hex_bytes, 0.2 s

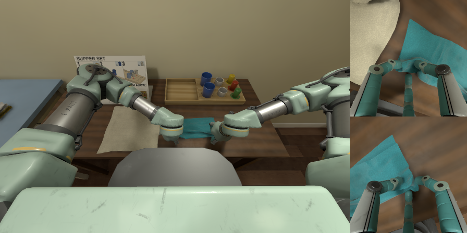R 212 569 275, 3 95 31, 50 26 -83, 31, tips 0 -23 147, 21 12 147, -21 12 147. L -20 569 274, -3 95 30, 51 -24 83, 31, tips 0 24 147, 20 -12 146, -20 -12 146. Base. Head 0 55. Camera 593, 0 83 56, 100 0 0

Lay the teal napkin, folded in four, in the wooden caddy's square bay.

83282173F7607AE816AB880077280087684080079283D80482B7EF7418857B67E9AA880088D80987B7B780B7847C480B800800800800800
